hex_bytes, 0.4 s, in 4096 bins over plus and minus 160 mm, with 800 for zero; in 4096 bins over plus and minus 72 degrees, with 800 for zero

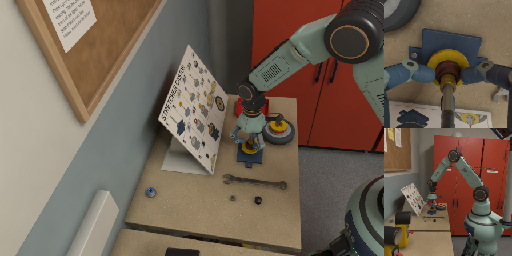R 119 825 715, 0 100 1, -54 1 -84, 34, tips 0 -25 133, 21 12 132, -22 13 132. Base. Camera 886, -8 71 70, 99 11 0

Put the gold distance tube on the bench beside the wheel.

800800800800800800D3A80083E80B7CA7E47FE82C7E37FF800800800
